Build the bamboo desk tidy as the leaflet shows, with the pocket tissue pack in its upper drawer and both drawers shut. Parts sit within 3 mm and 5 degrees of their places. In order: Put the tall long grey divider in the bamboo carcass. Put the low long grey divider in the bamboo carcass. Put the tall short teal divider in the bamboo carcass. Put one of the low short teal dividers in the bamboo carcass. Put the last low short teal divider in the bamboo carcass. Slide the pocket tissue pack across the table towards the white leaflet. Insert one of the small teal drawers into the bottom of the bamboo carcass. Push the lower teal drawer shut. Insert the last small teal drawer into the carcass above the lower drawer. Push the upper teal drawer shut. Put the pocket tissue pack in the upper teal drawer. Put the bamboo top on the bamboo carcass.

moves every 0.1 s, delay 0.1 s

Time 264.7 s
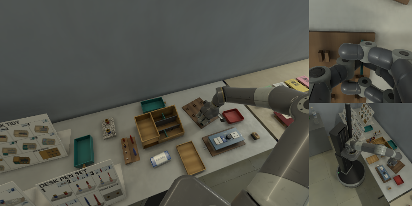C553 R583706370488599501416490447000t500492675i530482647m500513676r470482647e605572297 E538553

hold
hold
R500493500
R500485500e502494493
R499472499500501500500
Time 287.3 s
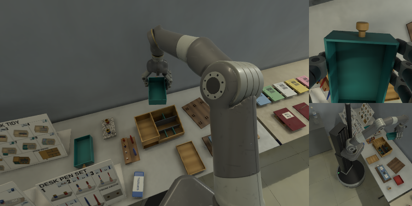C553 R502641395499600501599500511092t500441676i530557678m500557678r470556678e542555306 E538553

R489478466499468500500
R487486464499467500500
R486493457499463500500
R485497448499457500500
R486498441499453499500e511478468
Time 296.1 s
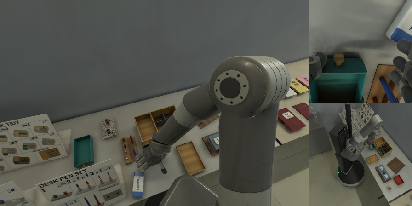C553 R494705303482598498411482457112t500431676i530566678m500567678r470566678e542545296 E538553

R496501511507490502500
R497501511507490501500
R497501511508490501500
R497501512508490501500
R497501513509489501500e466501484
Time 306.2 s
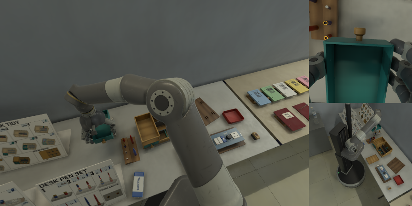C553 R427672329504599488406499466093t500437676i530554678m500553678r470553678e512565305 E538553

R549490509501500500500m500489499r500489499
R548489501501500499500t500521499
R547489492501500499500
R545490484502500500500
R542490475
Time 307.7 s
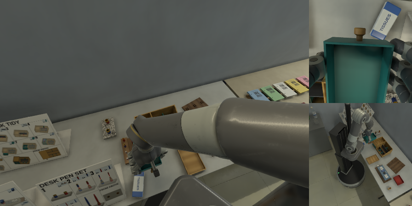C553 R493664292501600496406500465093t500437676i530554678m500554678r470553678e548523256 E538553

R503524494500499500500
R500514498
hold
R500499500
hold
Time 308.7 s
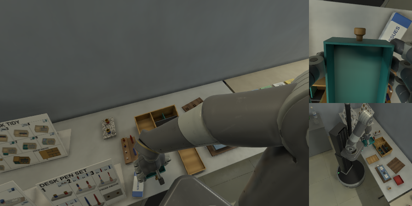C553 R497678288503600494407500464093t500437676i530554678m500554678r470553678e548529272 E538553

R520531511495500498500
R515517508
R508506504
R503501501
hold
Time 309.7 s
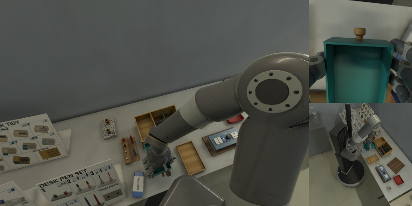C553 R506693294505599486407499464093t500437676i530554678m500554678r470553678e549538289 E538553

R497500507
R497500509
R495500514
R493500519
R492500523
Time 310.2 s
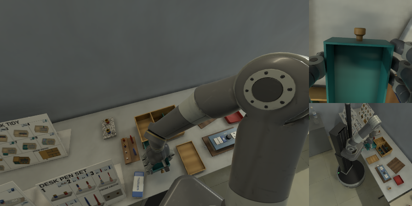C553 R505693298505599485407499464093t500438676i530554678m500554678r470553678e550540291 E538553

R491500525
R490500526
R491500525
R492500524
R492500521
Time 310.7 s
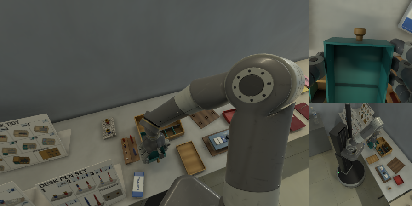C553 R499693312505599485407499464093t500438676i530554678m500554678r470553678e549545298 E538553

R495499513
hold
hold
R500499499501500500500
R500500500
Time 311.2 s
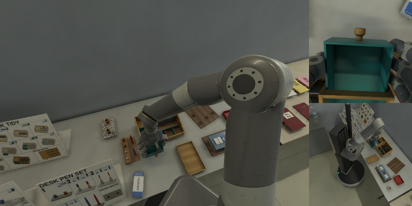C553 R497693318505599485407499464093t500438676i530554678m500554678r470553678e549548300 E538553

hold
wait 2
Rt500510501i500494500m500494500r500494500
Rt500501500i500499500m500499500r500499500
Rt500499500i500502500m500502500r500502500
Rt500498500i500503500m500503500r500503500
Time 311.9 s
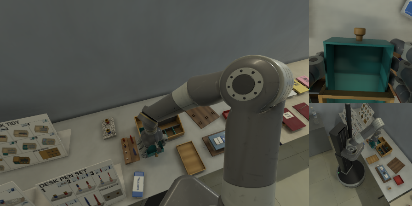C553 R497693318505599486407500464093t500437676i530554678m500554678r470554678e549548300 E538553

Rt500497500i500504500m500504500r500504500
Rt500493500i500509500m500509500r500509500
Ri500510500m500510500r500510500
Rt500497500i500507500
Rt500501500
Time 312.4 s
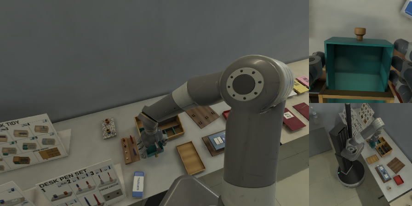C553 R497693318505599486407500464109t500431676i530563678m500563678r470563679e549547300 E538553

Rt500501500
hold
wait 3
R502500494499500499500
R506501484498501499500
R507502475
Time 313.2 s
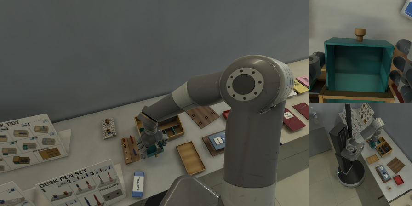C553 R497693317506599485407500464112t500431676i530566678m500566678r470566679e548547300 E538553

R507502469
R498501471
R483500480
R477500495504494502500
R483500510512484506500
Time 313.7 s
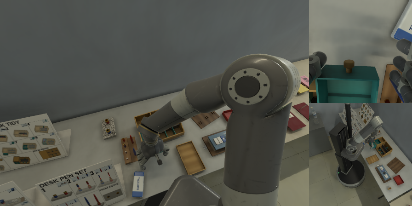C553 R497694303506599485406500465112t500431676i530566678m500566678r470566679e545544296 E538553

R491500516517479507500
R496501515516481506500
R497503514514483504500
R498503514514484503500
R499502511512487503500
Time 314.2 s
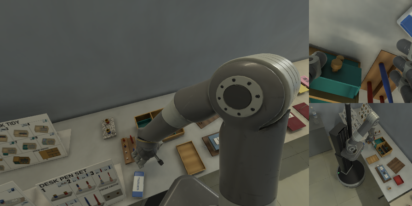C553 R491695310498600508420503440112t500431676i530566678m500566678r470566679e536539288 E538553

R499501508509491502500
R500500505505495501500
R500500502502498500500
hold
hold
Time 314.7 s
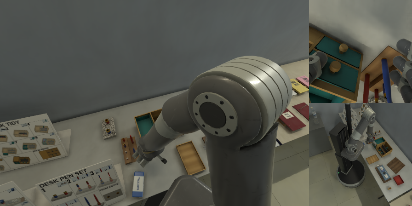C553 R490696315491597522432510428111t500432676i530566678m500566678r470566679e527537282 E538553

R502490494t500491500i500507500m500507500r500507500
R505480487t500485500i500514500m500514500r500514500
R505476487500497499500t500486500e522485480
R502478493498495499500
R500479497497494499500t500497500
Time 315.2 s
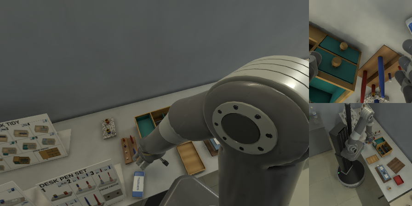C553 R492689311491597523433512427135t500420676i530578679m500578678r470578679e532532275 E538553

R500478497497494499500
R497479488497490499500
R490481474494483498500e516494487
R483489461492477495500i500501500e509498496
R478499450491472494500e500505512
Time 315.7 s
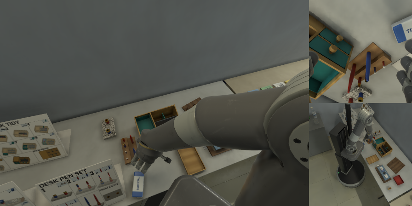C553 R490677304490598515449508415140t500417676i530580678m500580678r470580679e544527267 E538553

R476509446491471493500e490510524
R476514447493473493500e479514530
R481519458495480495500e474516529
R490523476497489497500
R497519490498496499500
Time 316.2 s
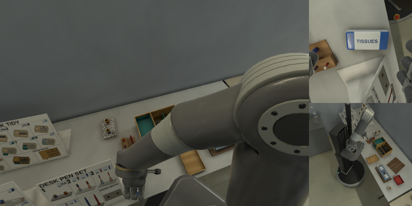C553 R479682277499600500495500400140t500417676i530581678m500580678r470580679e537532277 E538553

R499509497499499500500
hold
hold
hold
R500511500
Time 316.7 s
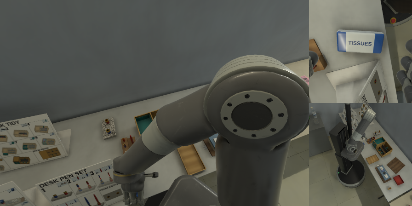C553 R478687275501600499499499400140t500417676i530581678m500580678r470580679e531535281 E538553

R499524499
R498538500
R499545500500500501500
R501538499
R501525499
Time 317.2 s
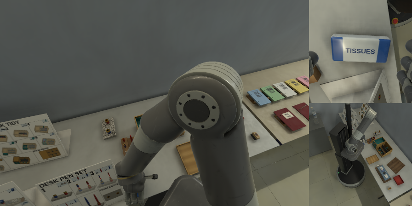C553 R477700275501600498499498400140t500417676i530581678m500580678r470580679e518544288 E538553

R500511499
R500503500
hold
hold
Rt500505500i500497500m500496500r500497500
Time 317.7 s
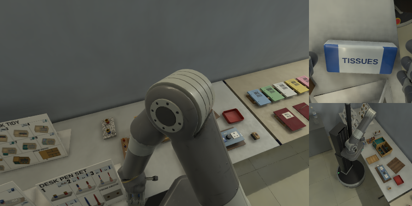C553 R478709275500600498499498400140t500417676i530581678m500580678r470580679e511548289 E538553

Rt500512500i500489500m500489500r500489500
Rt500512500i500489500m500489500
Ri500489500m500490500r500490500
Rt500505500i500496500m500496500r500497500
Rt500494500i500496500m500501500r500501500
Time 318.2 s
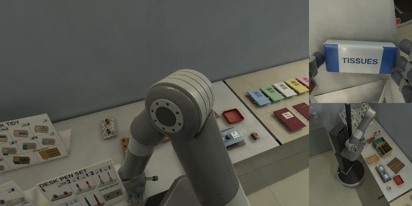C553 R477709274500600499499499400118t500428676i530569678m500569678r470569679e511548288 E538553

Rt500497500i500501500m500499500r500501500
Rt500501501i500499500m500497500r500498500
Rt500509501i500495500m500493500r500493500
Rt500509501i500494500m500493500
Rt500508500i500494500m500493500r500494500
Rt500509500
Rt500509501
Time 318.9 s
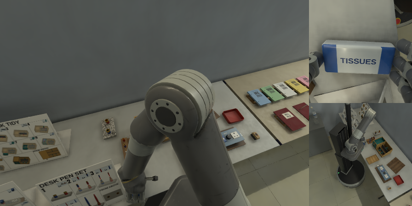C553 R477709274500600499499499400115t500426676i530565678m500565678r470565678e511548288 E538553

R500498500
R500487500
R501474501500499500500
R503463504500497500500e536477488
R505457506500496500500
R506457509500496500500
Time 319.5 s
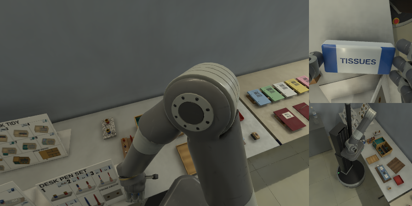C553 R478699275500600499501499400115t500426676i530565678m500565678r470565678e521541285 E538553

R509461515499496499500
R512465519499496499500
R516471527499495500500
R521477534500494500500
R524483544500493500500
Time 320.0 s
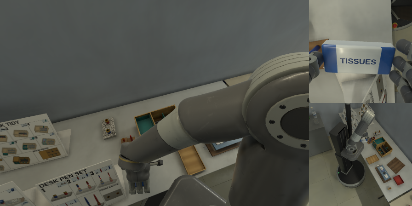C553 R482680282500600499508499400115t500426676i530565678m500565678r470565678e543531276 E538553

R525487552500492500500
R521489559500492499500
R515490563500492499500
R505490563500492500500
R497490563501493500500
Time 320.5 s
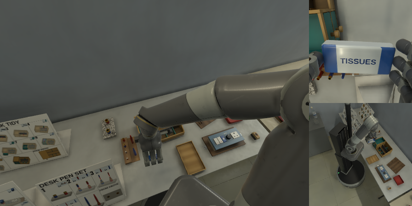C553 R494671310500600498523498403115t500426676i530565678m500565678r470565678e558534281 E538553

R491493563501494499500
R488499561501495499500
R489507548501496500500
R493515529
R497514513
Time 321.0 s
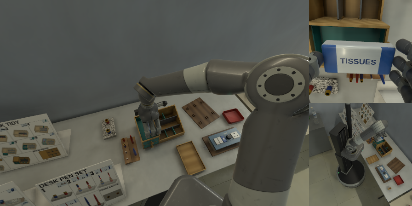C553 R490669344500600497535497406115t500426676i530565678m500565678r470565678e559547298 E538553

hold
R500501501
R500500500501500500500
hold
R496505499501500499500
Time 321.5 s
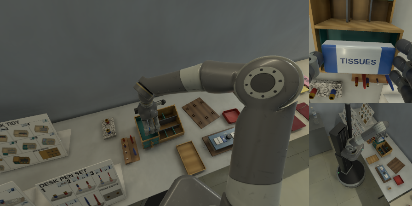C553 R489673348500600498535498406115t500426676i530565678m500565678r470565678e558550302 E538553

R492512497501500497500
R491521498501500497500
R495527499501500499500
R500525500
R501518499
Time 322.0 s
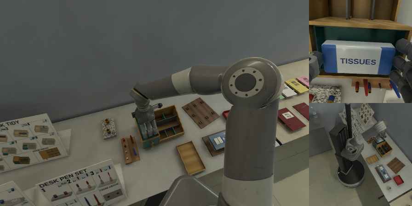C553 R487680348503600500535499406115t500426676i530565678m500565678r470565678e553554306 E538553

R500510499
hold
hold
Ri500500501r500500499
Ri500501500r500501500
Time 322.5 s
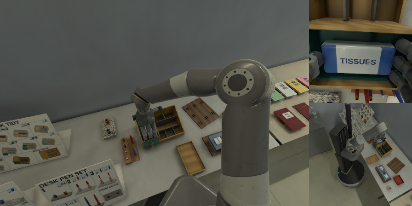C553 R487687348503600500535499406115t500426676i530565678m500565678r470565678e552556308 E538553

Ri500499500
Ri500499499r500500501
Rm500494501r500499501
Ri500498500r500498501
Ri500497500m500495501r500498500
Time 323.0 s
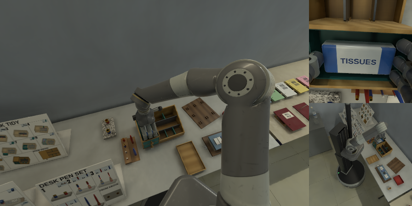C553 R487687348503600500535499406115t500427676i530566677m500566678r470566679e552556308 E538553

hold
hold
hold
Rt500504501i500500501m500497501r500499500
Rt500501500i500501500m500500501r500500501
Rt500499500i500501500m500502500r500502500
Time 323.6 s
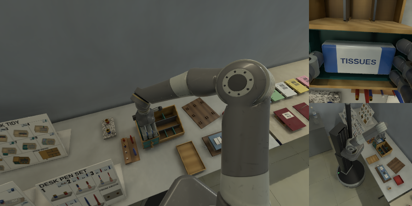C553 R487687348503600500535499406116t500426676i530566678m500566678r470565679e552556308 E538553

Rt500497500i500503500m500503500r500503500
Rt500497500i500504500m500504500r500504500
hold
Rt500496499m500505499r500505499
R501500499t500495499i500504499r500505499
Rm500506498r500506499
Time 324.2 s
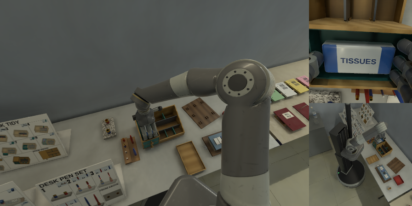C553 R487686348503600500535499406118t500426676i530567678m500567679r470566679e552556308 E538553

Rt500494499i500505499r500507499
R501497499t500493499m500507499
R501491498t500492499i500505499m500507499r500507499
R501483499t500491499i500505499m500507499r500508499
R500474499t500492498i500505499r500507498
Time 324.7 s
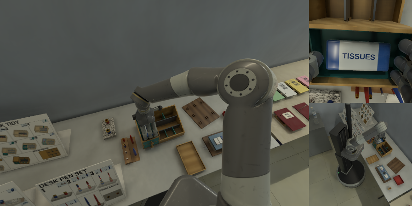C553 R487684347503600500535499406122t500424677i530570677m500569678r470568679e552556307 E538553

R500472500i500501500r500506498
R500478500t500502499i500501500m500499500r500498499
R500487500t500506501i500499501m500498501r500497501
R500495500t500507501m500497501r500497501
Rt500505501i500498501
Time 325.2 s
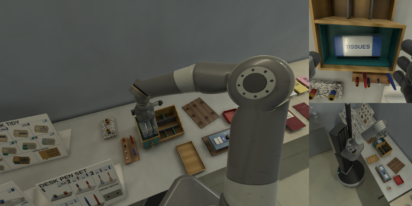C553 R487673348503600500535499406127t500422675i530573677m500573678r470572678e554550302 E538553

Rt500504500r500499500
hold
R506500497500503500500t500496500i500505500m500505500r500505500
R515500491500507500500
R529499484500515500500
